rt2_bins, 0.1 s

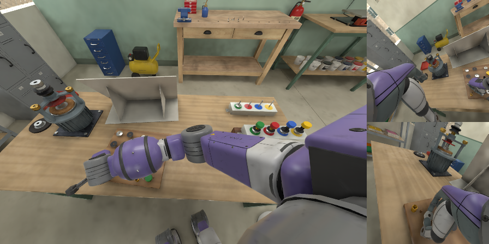R 424 212 21, -4 16 -99, 97 23 0, 8, tips 18 30 106, 18 62 108, 6 44 69, -10 40 61. L 339 382 429, 0 0 -100, -100 0 0, 96, tips 15 12 123, 21 -106 124, 4 -106 125, -12 -107 122. Base. Head -24 53. Camera 146 -30 567, 55 -25 -80, -41 -91 0

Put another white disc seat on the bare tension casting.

0 128 128 132 128 128 128 255 128 128 128 128 128 128 128 128 127 128 129 127 128 128 128 128 128 128 0 128 128 128 128 128 128 128 128 128 128 128 128 128 128 128 128 128
